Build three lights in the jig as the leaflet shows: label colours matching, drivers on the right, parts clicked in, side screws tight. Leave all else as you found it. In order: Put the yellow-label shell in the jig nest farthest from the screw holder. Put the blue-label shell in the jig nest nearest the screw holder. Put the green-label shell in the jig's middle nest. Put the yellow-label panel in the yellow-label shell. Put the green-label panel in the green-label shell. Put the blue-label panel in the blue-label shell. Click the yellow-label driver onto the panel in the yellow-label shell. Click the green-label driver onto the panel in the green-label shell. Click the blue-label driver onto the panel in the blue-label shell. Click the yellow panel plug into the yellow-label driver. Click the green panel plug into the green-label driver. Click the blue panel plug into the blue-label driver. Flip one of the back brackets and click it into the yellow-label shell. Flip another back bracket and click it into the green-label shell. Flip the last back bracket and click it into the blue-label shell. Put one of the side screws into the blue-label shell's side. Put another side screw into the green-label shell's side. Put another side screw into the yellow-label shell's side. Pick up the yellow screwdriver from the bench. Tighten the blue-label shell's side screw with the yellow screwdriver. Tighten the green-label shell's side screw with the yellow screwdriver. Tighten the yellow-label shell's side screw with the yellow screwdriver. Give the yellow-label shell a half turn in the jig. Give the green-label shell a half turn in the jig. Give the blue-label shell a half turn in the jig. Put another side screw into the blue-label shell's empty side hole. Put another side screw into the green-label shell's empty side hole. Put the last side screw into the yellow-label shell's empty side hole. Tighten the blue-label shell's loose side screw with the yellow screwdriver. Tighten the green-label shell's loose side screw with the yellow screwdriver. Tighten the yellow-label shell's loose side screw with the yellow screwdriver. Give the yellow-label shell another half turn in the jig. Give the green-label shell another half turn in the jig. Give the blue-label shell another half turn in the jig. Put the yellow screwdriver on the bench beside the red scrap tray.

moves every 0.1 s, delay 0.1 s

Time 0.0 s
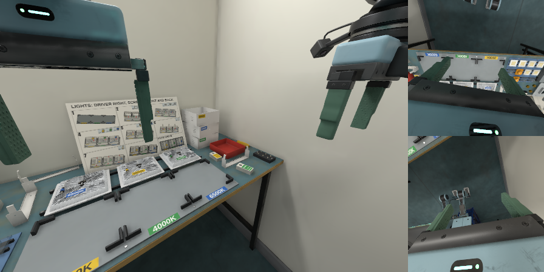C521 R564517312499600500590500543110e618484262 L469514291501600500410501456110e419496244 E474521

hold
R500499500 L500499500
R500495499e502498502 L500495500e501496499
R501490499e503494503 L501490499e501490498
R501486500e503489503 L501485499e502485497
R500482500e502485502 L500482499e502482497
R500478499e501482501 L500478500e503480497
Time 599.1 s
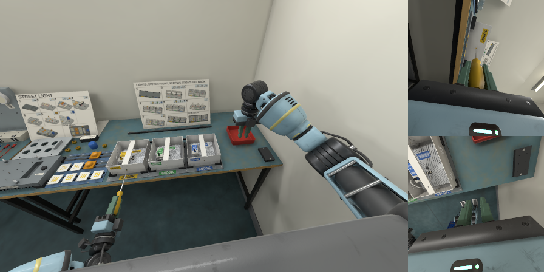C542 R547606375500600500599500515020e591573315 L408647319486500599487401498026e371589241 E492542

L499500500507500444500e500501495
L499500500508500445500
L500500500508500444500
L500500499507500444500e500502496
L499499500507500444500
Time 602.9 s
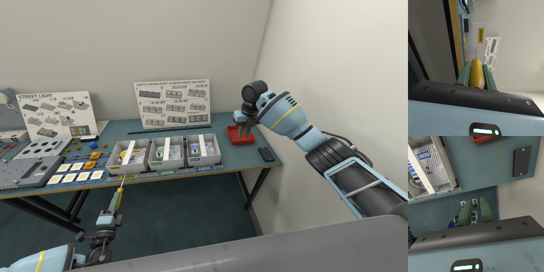C542 R547606375500600500599500515020e591573315 L407647323486500599532405504026e372588244 E492542

L499501504491499560500e501497508
L499501504491500560500e501497508
L498501504492500560500e501497509
L498500504491500560500e501496509
L499500504491499560500e501495509
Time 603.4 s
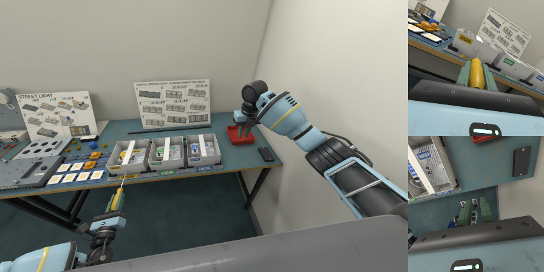C542 R547606375500600500599500515020e591573315 L406647323486499599599499514026e372586249 E492542

L499500505491499561500e502496509
L498500504492500560500e501496509
L498500504492500560500e501495510
L499500504492499561500e502495510
L499499505491499560500e502494510
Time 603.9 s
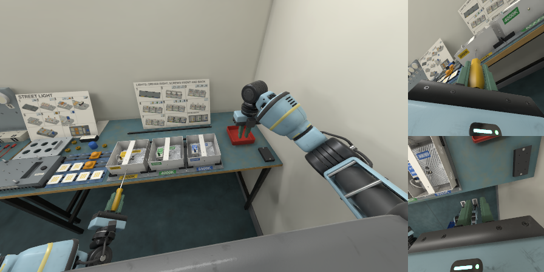C542 R547606375500600500599500515020e591573315 L406647323486499599553584508026e373585252 E492542

L499499505491500560500e502494511
L499500505492500560500e502495511
L499500504492500556500e503495510
L500500500495500535500e500497504
L500499496498500509500e497501494
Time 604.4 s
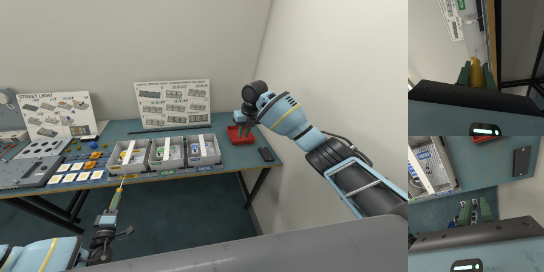C542 R547606375500600500599500515020e591573315 L406647324486500599454588494026e374583257 E492542

L502500490502500480500e495505485
L503498487506500457500e496505483
L503500491508500447500e498505487
L501501497508500445500e498505491
L500501500507500445500
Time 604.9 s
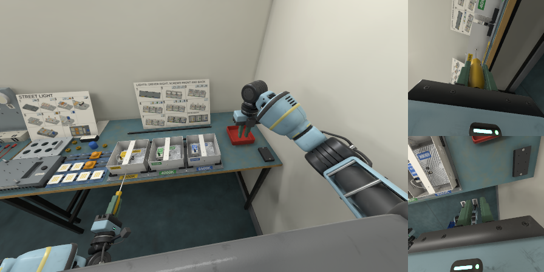C542 R547606375500600500599500515020e591573315 L407647320486500599511599502026e373585252 E492542

L500500500507500444500
L500498500508500444500e499502494
L500500499508500445500
L500500500508500445500
L500500500507500444500e500502494
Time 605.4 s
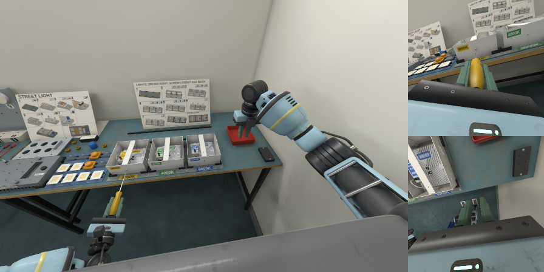C542 R547606375500600500599500515020e591573315 L407647319486500599594530514026e372587246 E492542

L500500500507500444500
L500500500508500444500
L500501499508500444500e499503495
L500499500507500445500
L500499501507500444500
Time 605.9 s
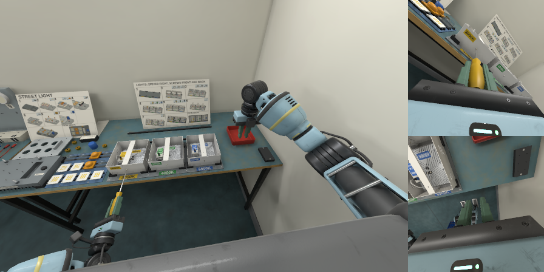C542 R548606375500600500599500515020e591573315 L408647319486500599572431511026e371588242 E492542

L500499500508500444500e500501495
L500500499508500445500
L500500500507500445500
L500501500507500444500e500501496
L500499500508500444500
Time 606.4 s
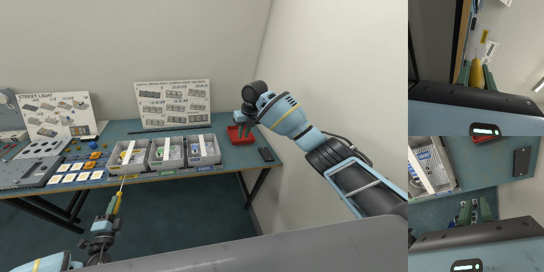C542 R547606375500600500599500515020e591573315 L407647319486501599487401499026e371589240 E492542

L500499500508500445500
L500501499507500444500e499502495
L500500500507500444500
L500499500508500444500
L500499500508500444500e500501496
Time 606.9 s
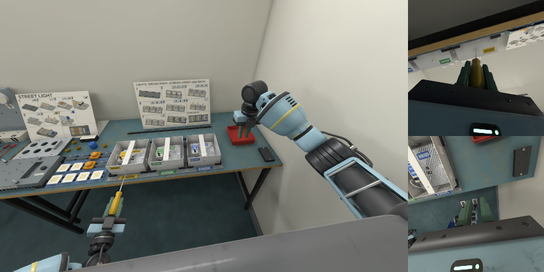C542 R547606375500600500599500515020e591573315 L408647319486501599408463487026e371590237 E492542

L500500500508501446500
L500500500507501454500
L500500500505500463500
L500500500503500474500e500499500
L500500500502500484500
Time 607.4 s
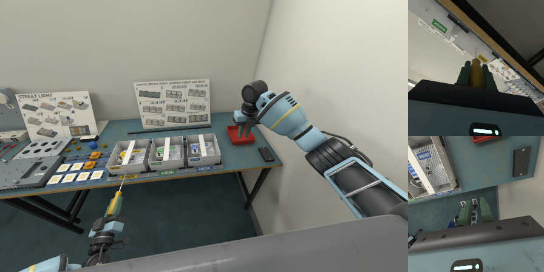C542 R547606375500600500599500515020e591573315 L407647319486500599412546488026e372591235 E492542

L500500500501500493500
L500501499500500498500
hold
hold
L500500501500500500500
hold
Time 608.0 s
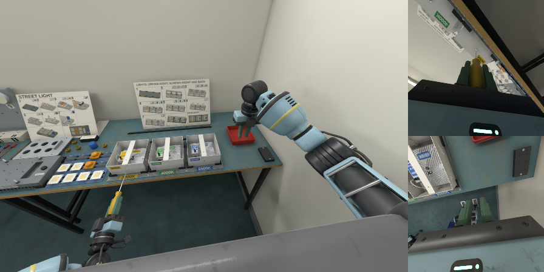C542 R547606375500600500599500515020e591573315 L407647319486500599417555488026e372591235 E492542

hold
hold
L499500505
L498500509
L498499509
L499500507
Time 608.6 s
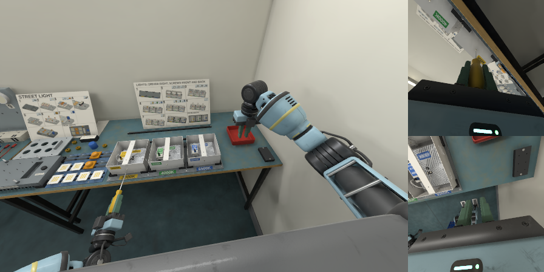C542 R547606375500600500599500515020e591573315 L407647322486500599417555489026e372591236 E492542

L499500506
L499500506
hold
L499499504
hold
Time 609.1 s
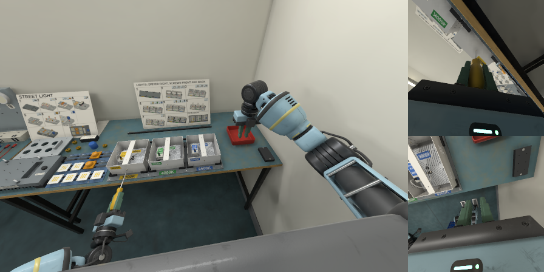C542 R547606375500600500599500515020e591573315 L406647324486500599417555489026e372592237 E492542

hold
L500499500
L500499498
hold
L500499499
L500499502
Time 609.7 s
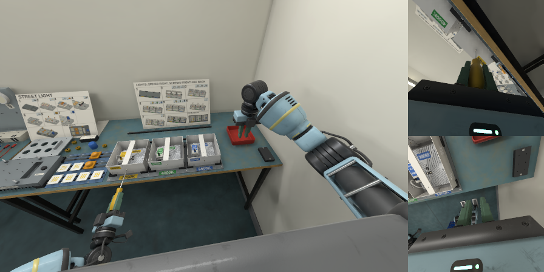C542 R547606375500600500599500515020e591573315 L407647323486500599417555488026e372591237 E492542

L499500505
L499500505
hold
hold
L500500504496500524500
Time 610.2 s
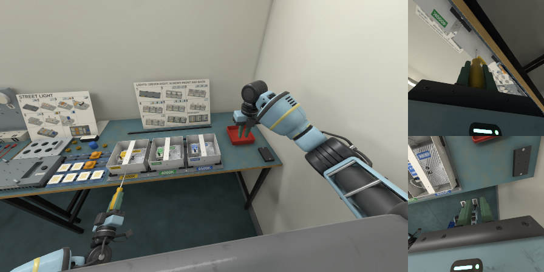C542 R547606375500600500599500515020e591573315 L406647324486500599417555489026e372592237 E492542

L500500504493500549500e499497508
L499500504492500559500e499496510
L499500504491500560500e499496508
L500499505491499560500e500497506
L499500505492499560500e500497507
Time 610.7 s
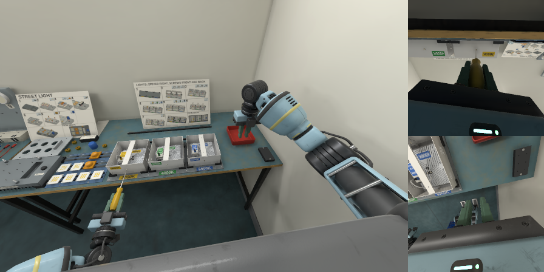C542 R547606375500600500599500515020e591573315 L407647324486500599406467487026e372590239 E492542

L499500504492500560500e500497507
L499500504492500560500e500497507
L499500504492499560500e501497507
L499500505492499560500e501497508
L499500505492499560500e500497508
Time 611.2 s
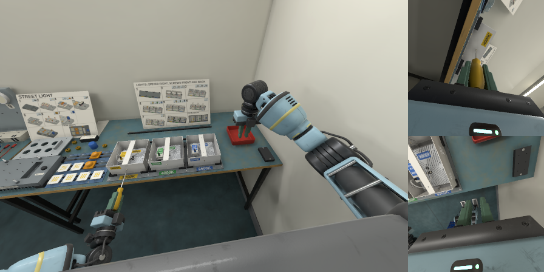C542 R547606375500600500599500515020e591573315 L407647324486500599488401498026e372589243 E492542

L499500505492499560500e500497508
L499500505492500560500e501497508
L499499504491500560500e501496508
L499499504492500560500e501496508
L499500505492500560500e501497509
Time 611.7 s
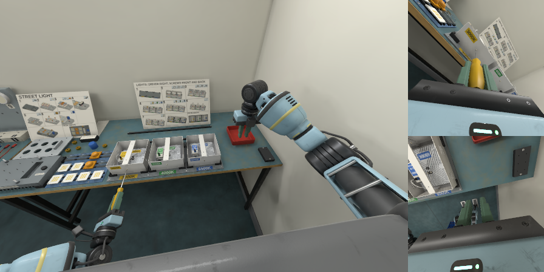C542 R547606375500600500599500515020e591573315 L406647324486500599583446512026e372587246 E492542

L499500505492500560500e501497509
L499500505492500560500e501496509
L499499505492500560500e501496509
L499499505492500561500e502495510
L499500505492500560500e502496510
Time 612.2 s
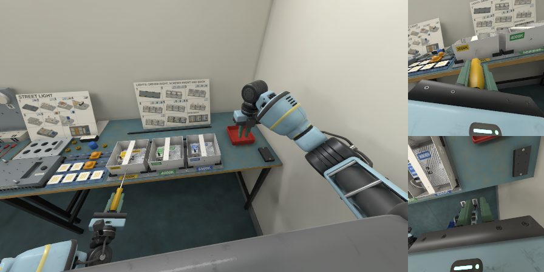C542 R547606375500600500599500515020e591573315 L406647324486500599584552512026e372586250 E492542

L499499505492500560500e502495510
L499500505492500560500e502495511
L499499505491499560500e502495511
L500500505491499560500e503495512
L499500504492500556500e503495511
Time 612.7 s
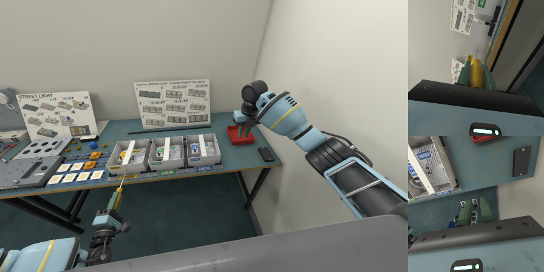C542 R547606375500600500599500515020e591573315 L406647324486499599490599499026e373584255 E492542

L499500500495500536500
L500500496498500509500
L503500490502500479500e495505485
L504500487506500457500
L502500490507500447500
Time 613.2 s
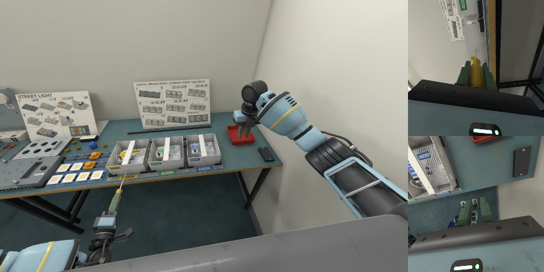C542 R547606375500600500599500515020e591573315 L407647321486500599471596496026e373583254 E492542

L501500497508500445500
L500500500508500445500e499503493
L500500500508500444500
L500500500507500444500
L500500500507500444500e499502494
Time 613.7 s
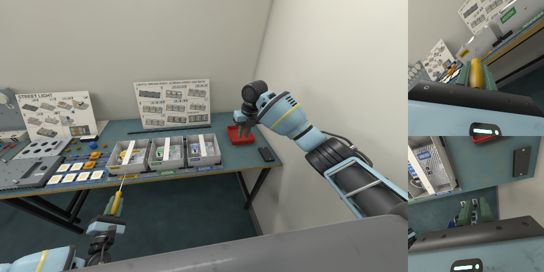C542 R547606375500600500599500515020e591573315 L407647319486500599575565511026e372586247 E492542

L500500500508500445500
L500500500508500445500
L500500500508500445500e499502495
L500499500508500444500
L501500500507500444500
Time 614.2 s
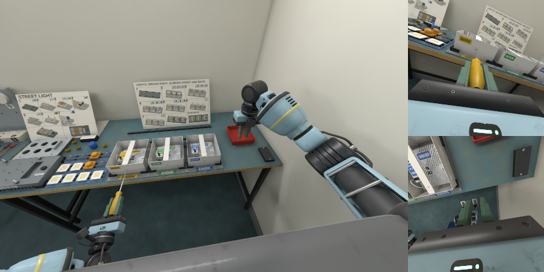C542 R547606375500600500599500515020e591573315 L407647319485500599593467514026e372588244 E492542

L500500500507500445500e500501495
L500500500508500444500
L500500500508500444500
L500501499507501445500e499502495
L500499500507500444500
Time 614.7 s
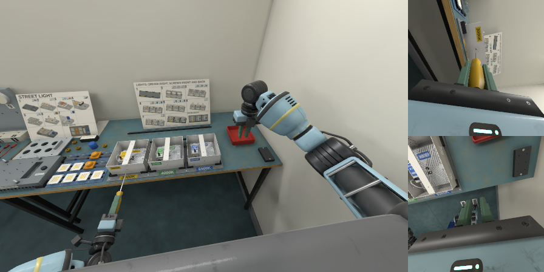C542 R547606375500600500599500515020e591573315 L407647320485500599529404504026e372589241 E492542

L500499500507500444500
L500499500508500445500e500501496
L500500500508500445500
L500500500508500444500
L500500500507500444500e500501496
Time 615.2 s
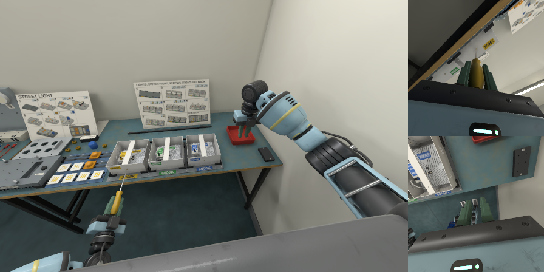C542 R547606375500600500599500515020e591573315 L408647320486500599432427490026e371590239 E492542

L500499500507500444500
L500499500508500444500
L499501499507500446500e500502496
L500500500506501454500
L500499500505500463500
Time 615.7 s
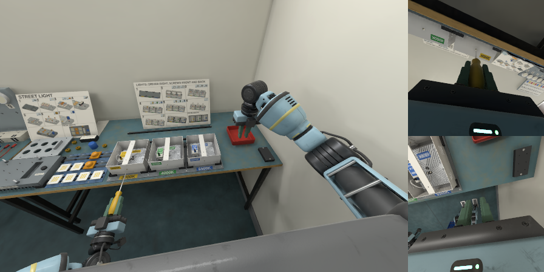C542 R547606375500600500599500515020e591573315 L407647320486501599403522486026e372591236 E492542

L500500500504500474500
L500500500503500484500
L500500500501500493500
L500500500500500498500
hold
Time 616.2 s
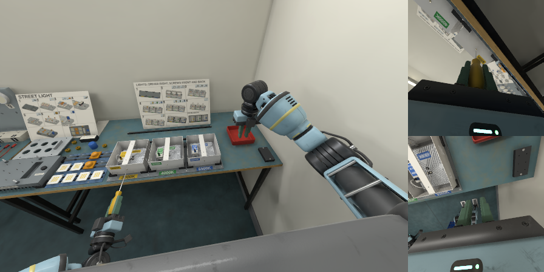C542 R547606375500600500599500515020e591573315 L407647320486500599417554488026e372591235 E492542

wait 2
L499500505
L498500510
L498500510
L499500507e500499506
L499499506
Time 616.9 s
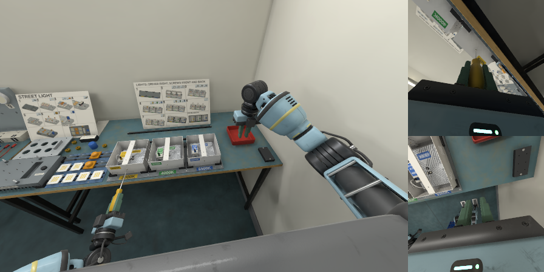C542 R547606375500600500599500515020e591573315 L407647323486500599417554488026e372592236 E492542

L499499505
L499499504
hold
hold
L500499500
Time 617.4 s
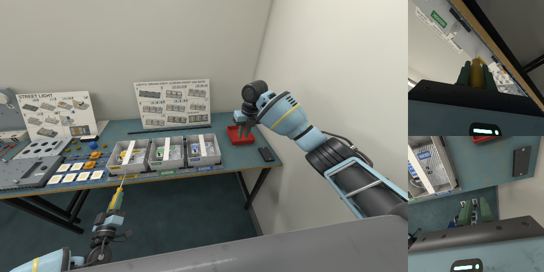C542 R547606375500600500599500515020e591573315 L407647324486500599417554488026e372591237 E492542

L500499497
hold
L500500500
L500500503
L499500506
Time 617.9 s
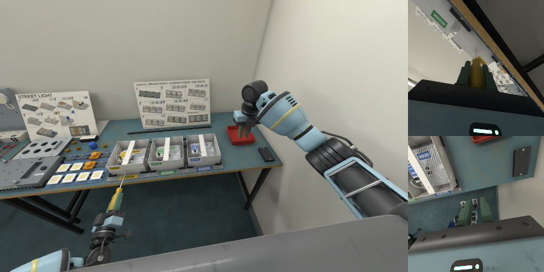C542 R548606375500600500599500515020e591573315 L407646324486500599417554488026e372591237 E492542

hold
hold
hold
L499499504496500524500
L499499504493500549500e500497507
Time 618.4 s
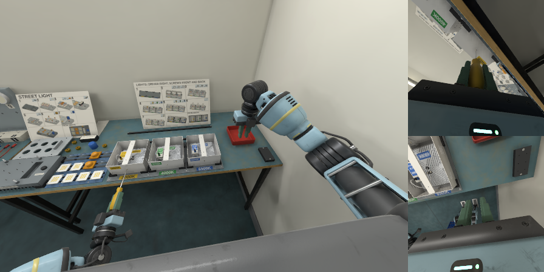C542 R547606375500600500599500515020e591573315 L406647324486500599415551488026e372591237 E492542

L499500504492500559500e500496509
L500500504492500560500e501497508
L500500505492500560500e500498507
L500500505492499560500e500498507
L499500505492500560500e500498507
